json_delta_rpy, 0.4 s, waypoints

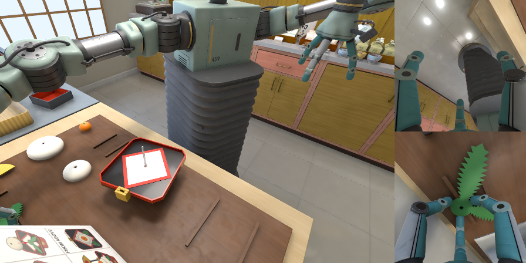R 334 -768 27, 0 0 -100, 57 82 1, 42, tips 0 -26 146, 27 15 146, -25 15 147. L 402 115 311, 0 0 -100, 20 -98 0, 142, tips 0 82 147, 71 -41 147, -71 -41 147. Base. Camera 702 -480 515, -66 41 -63, 50 87 5

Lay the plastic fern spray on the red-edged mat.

{"right": {"position": {"x": -11.2, "y": 40.9, "z": 50.0}, "rotation": {"roll": 0.1, "pitch": 0.0, "yaw": 0.1}, "grip": 0.26, "thumb": {"thumb_x": 0.0, "thumb_y": 1.4, "thumb_z": -0.5}, "index": {"index_x": -1.7, "index_y": -0.9, "index_z": -0.6}, "middle": {"middle_x": 1.8, "middle_y": -0.9, "middle_z": -0.6}}, "left": {"position": {"x": 0.3, "y": 0.7, "z": 0.0}}}
